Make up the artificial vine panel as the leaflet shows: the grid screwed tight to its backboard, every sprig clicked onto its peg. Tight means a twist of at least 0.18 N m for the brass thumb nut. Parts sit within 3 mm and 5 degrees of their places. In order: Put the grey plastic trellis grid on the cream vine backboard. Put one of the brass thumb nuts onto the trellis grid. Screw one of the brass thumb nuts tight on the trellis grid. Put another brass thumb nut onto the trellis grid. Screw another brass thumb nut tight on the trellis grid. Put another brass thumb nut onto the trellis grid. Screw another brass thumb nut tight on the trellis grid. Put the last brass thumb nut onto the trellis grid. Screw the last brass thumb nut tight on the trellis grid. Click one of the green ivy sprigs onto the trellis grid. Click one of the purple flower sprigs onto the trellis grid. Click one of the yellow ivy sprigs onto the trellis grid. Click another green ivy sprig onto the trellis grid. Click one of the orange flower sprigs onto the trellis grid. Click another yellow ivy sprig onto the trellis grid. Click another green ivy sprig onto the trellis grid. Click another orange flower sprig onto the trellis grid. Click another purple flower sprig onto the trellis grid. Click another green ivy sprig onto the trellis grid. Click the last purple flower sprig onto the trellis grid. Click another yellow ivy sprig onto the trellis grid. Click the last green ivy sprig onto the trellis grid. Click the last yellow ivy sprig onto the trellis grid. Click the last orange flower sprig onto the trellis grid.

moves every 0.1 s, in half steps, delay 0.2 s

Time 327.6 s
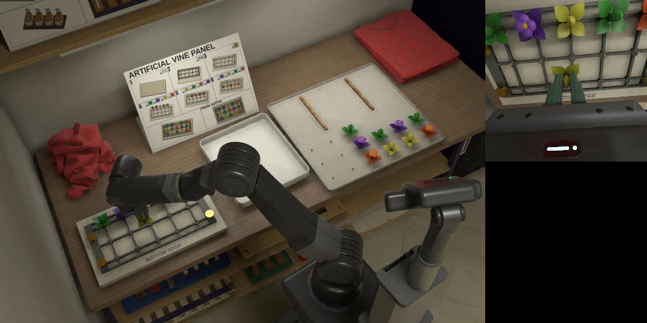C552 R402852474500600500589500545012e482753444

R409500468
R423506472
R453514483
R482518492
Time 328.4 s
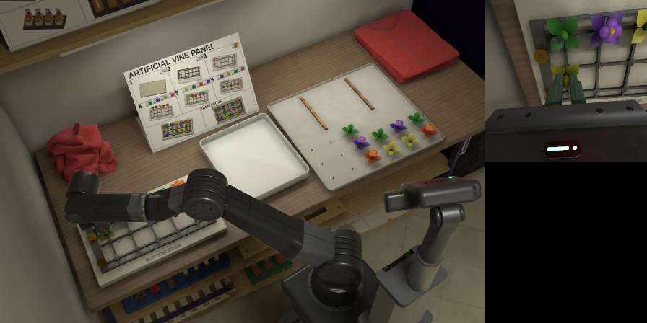C552 R376856466500600500589500545012e462772441

hold
hold
R504496502
R506496501
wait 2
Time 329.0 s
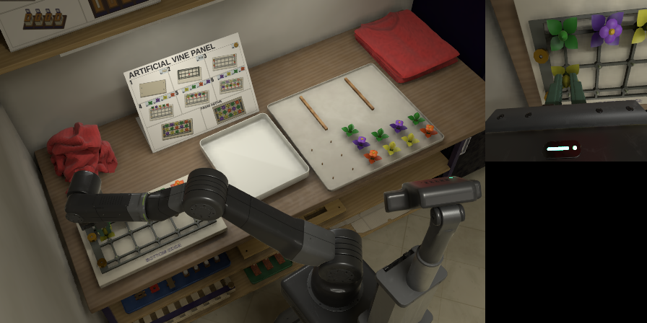C552 R376856466499600500589501545012e463772441

hold
R503508499
R503518497
R503522497
R503518497
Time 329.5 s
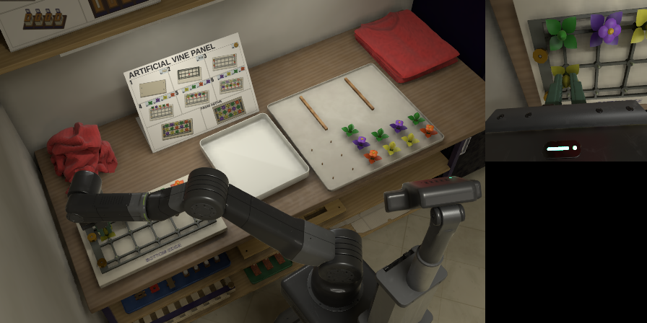C552 R377856466499600500589501545012e463772441

R503516499
R503514499
hold
hold
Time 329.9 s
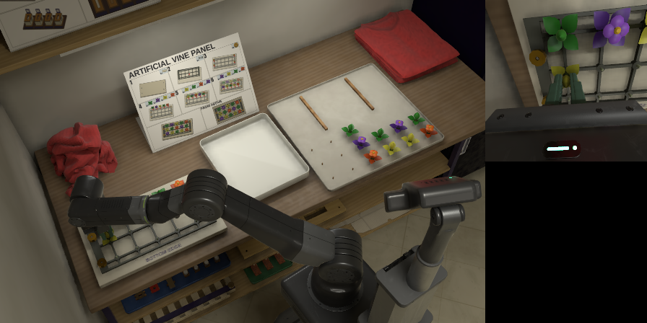C552 R377861465499600500589501545012e462773441

R503500499
R503496499
hold
R503494499
hold
hold
R503498499
R503502499500500500532
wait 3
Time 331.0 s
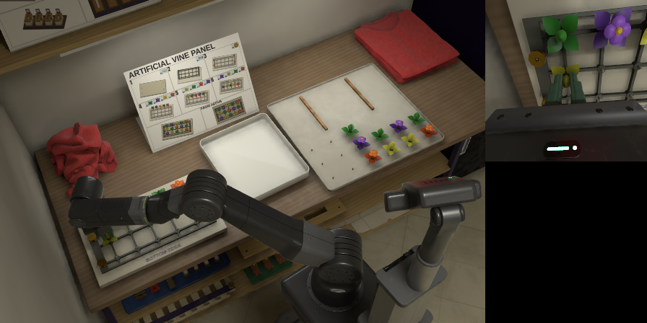C552 R377861465499600500589500545012e462773441

hold
hold
hold
hold
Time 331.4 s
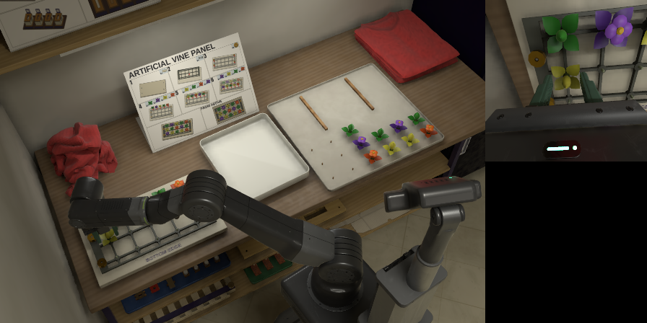C552 R377862465500600500589500545044e461773441

R503478499
R504456500
R515436507
R530430516
R558446531
